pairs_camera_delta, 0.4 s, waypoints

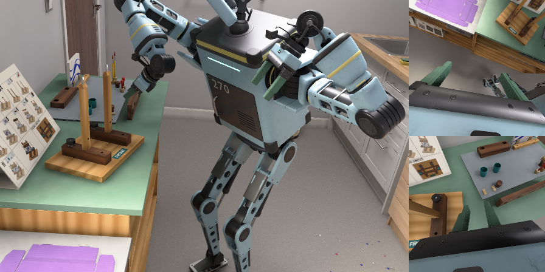R -294 -167 1592, -69 45 57, 25 -59 77, 33. L 161 -135 1141, -57 77 30, -16 -46 87, 110. Base. Camera 765, 8 -89 -45

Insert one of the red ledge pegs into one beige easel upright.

R: position x=-101 y=-57 z=+105 rotation rx=+1.4 ry=+6.5 rz=-20.0 | L: position x=+0 y=+0 z=+0 rotation rx=-0.1 ry=+0.0 rz=-0.1 | base forward=+0 left=+0 turn_left=+0.0
